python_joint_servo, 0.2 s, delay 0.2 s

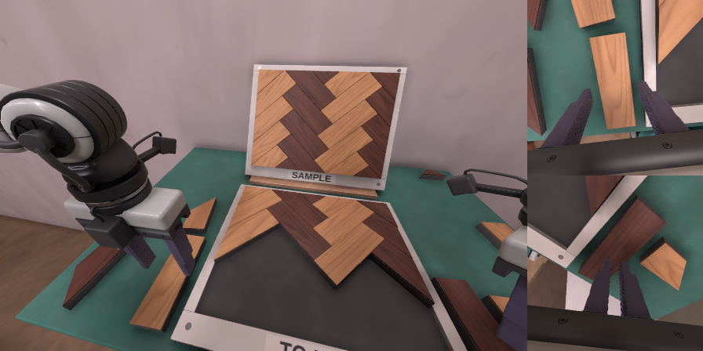R joints 109 69 -93 128 -64 115 33, 263 -320 62, -29 -17 -94, 50 -86 0, 13. L joints 134 56 -113 137 -63 84 74, 289 204 58, 0 0 -100, -2 -100 0, 69. Torso joints 373. Base. Camera 156 12 374, 79 11 -60, 14 -99 0
right.servo_j([1.910, 1.202, -1.615, 2.230, -1.119, 2.006, 0.572])
right.gripper.move(0.013)
left.servo_j([2.338, 0.973, -1.968, 2.387, -1.103, 1.460, 1.285])
left.gripper.move(0.069)
torso.move(0.373)
base.move(0.000, 0.000, 0.000)

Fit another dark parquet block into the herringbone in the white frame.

right.servo_j([1.886, 1.204, -1.625, 2.239, -1.148, 1.985, 0.569])
